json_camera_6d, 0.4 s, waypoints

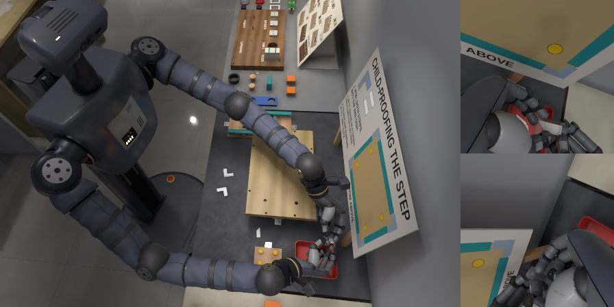R 279 248 827, 59 -69 42, 58 73 37, 0, tips 17 35 107, 18 58 108, 7 43 75, -10 40 66, -21 39 60. L 283 239 846, -12 99 3, -84 -9 -54, 14, tips 16 -33 124, 24 -61 125, 6 -61 125, -11 -43 56, -22 -42 51. Base. Camera 1035, -7 -53 -85
{"right": {"position": [0.279, 0.248, 0.827], "rotation": [0.561, -0.019, -0.828, 0.576, 0.727, 0.373], "gripper": 0.000, "thumb": [0.017, 0.035, 0.107], "index": [0.018, 0.058, 0.108], "middle": [0.007, 0.043, 0.075], "ring": [-0.010, 0.040, 0.066], "little": [-0.021, 0.039, 0.060]}, "left": {"position": [0.283, 0.239, 0.846], "rotation": [0.532, 0.091, -0.842, -0.838, -0.085, -0.539], "gripper": 0.014, "thumb": [0.016, -0.033, 0.124], "index": [0.024, -0.061, 0.125], "middle": [0.006, -0.061, 0.125], "ring": [-0.011, -0.043, 0.056], "little": [-0.022, -0.042, 0.051]}, "base": [0.000, 0.000, 0.000]}

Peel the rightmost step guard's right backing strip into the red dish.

{"right": {"position": [0.279, 0.257, 0.830], "rotation": [0.561, -0.018, -0.828, 0.575, 0.728, 0.374], "gripper": 0.000, "thumb": [0.018, 0.036, 0.106], "index": [0.018, 0.059, 0.108], "middle": [0.007, 0.043, 0.075], "ring": [-0.010, 0.040, 0.066], "little": [-0.021, 0.040, 0.059]}, "left": {"position": [0.283, 0.239, 0.845], "rotation": [0.531, 0.090, -0.842, -0.838, -0.086, -0.538], "gripper": 0.000, "thumb": [0.017, -0.044, 0.121], "index": [0.022, -0.052, 0.122], "middle": [0.006, -0.057, 0.123], "ring": [-0.010, -0.042, 0.056], "little": [-0.022, -0.042, 0.051]}, "base": [0.000, 0.000, 0.000]}
